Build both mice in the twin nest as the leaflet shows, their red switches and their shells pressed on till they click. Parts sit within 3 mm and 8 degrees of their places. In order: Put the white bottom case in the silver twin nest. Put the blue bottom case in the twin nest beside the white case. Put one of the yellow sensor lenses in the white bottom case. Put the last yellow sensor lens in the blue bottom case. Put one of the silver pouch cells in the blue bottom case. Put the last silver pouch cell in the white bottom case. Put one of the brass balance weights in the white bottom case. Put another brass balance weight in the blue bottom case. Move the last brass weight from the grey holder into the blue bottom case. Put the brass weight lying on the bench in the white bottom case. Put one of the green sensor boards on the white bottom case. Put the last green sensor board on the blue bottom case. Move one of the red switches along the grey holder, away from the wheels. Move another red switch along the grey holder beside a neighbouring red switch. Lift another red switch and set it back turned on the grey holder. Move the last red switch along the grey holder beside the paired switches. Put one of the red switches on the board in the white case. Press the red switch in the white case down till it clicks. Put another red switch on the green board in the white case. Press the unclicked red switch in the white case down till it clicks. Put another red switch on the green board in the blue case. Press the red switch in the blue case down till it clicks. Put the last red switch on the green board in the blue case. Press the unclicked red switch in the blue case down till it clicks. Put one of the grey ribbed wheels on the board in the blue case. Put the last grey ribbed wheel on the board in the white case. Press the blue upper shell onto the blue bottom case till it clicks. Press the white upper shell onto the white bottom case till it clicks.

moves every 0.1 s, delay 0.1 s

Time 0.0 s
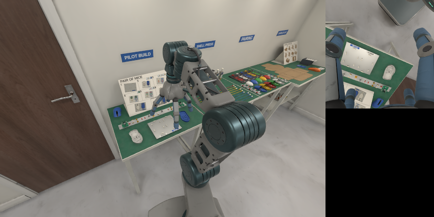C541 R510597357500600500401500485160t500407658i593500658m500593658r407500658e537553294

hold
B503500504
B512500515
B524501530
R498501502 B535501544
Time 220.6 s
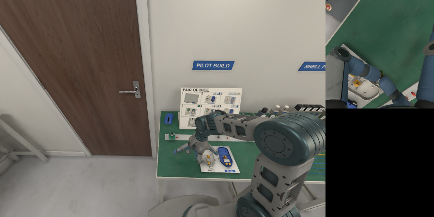C541 R549666340500600501510499599003t500489628i621500641m500511628r381500643e567556289

R544503478499537500500
R536506482500530500500
R526510488500522500500
R514515494500512499500
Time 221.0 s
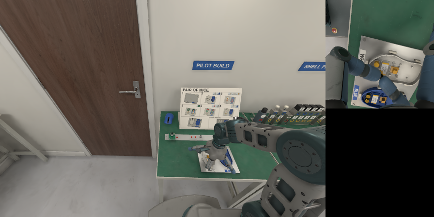C541 R566668332499600501557500582003t500489628i621500641m500511628r381500643e574554279

R505517497500504499500
R501511499e498505505
hold
hold
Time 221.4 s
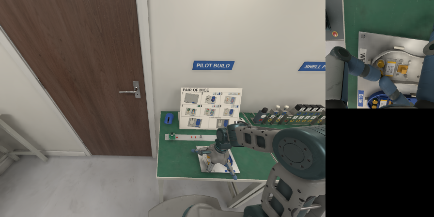C541 R569673330500600500563500578003t500489628i621500641m500511628r381500643e574556280

R500500501500500500500
R500500501
hold
hold
hold
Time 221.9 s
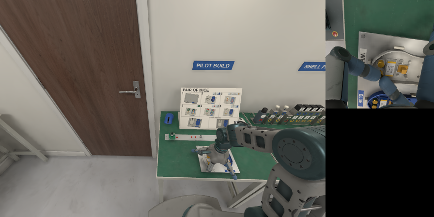C541 R569673330500600500563500578003t500489628i621500641m500511628r381500643e574556280

hold
R500501500
R500502499
R500503499
R500503500
R500503500
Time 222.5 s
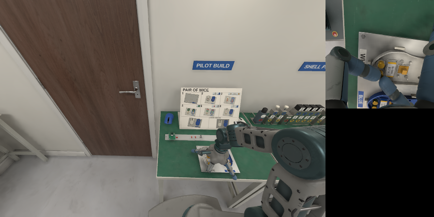C541 R569674330500600500563500578003t500489628i621500641m500511628r381500643e574556281

R500502500
R500502500
hold
hold
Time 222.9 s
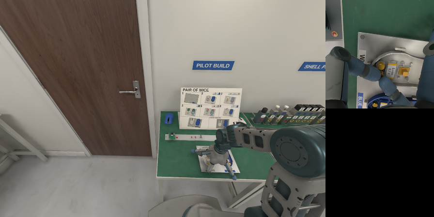C541 R569675330500600500563500578003t500489628i621500641m500511628r381500643e574556282

hold
Rt500501500m500499499
Rt500501500m500501500
Rt500498500m500502500
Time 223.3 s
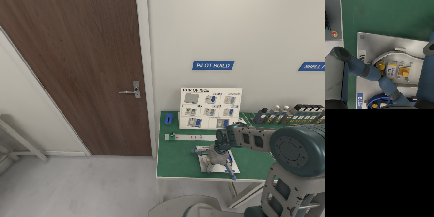C541 R569675330500600500563500578003t500489628i621500641m500511628r381500643e574556282

Rt500495500m500505500
Rt500495500i501500499m500504500r499500499
Ri502500498r497500497
Ri503500498r496500496
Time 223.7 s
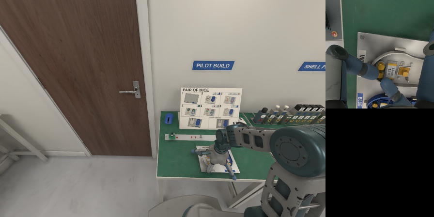C541 R569675330500600500563500578012t500485628i621500641m500516628r381500642e574556282

Rm500500499
Ri502500498
Rr498500498
hold
Rr499500499
hold
R500496500
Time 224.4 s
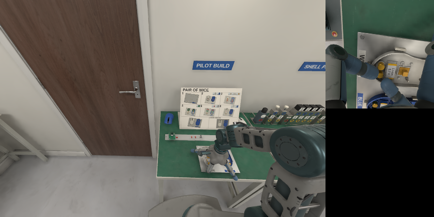C541 R569675330500600500563500578013t500484628i624500638m500516627r376500638e574556282

R500488500
R500480500
R500474500
R500476500
